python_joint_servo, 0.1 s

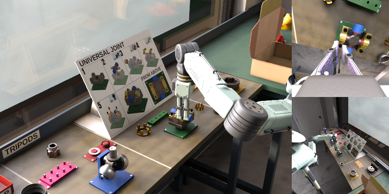R joints -59 105 73 117 -111 -98 -52, 631 -19 96, 0 0 -100, -17 -99 0, 8. Torso joints 618. Base. Camera 517 1250 876, 17 -86 -49, -98 -20 0
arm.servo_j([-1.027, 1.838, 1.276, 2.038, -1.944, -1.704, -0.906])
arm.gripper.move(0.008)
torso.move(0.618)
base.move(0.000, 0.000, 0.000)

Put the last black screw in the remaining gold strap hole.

arm.servo_j([-1.026, 1.837, 1.273, 2.036, -1.943, -1.706, -0.895])
arm.gripper.move(0.007)
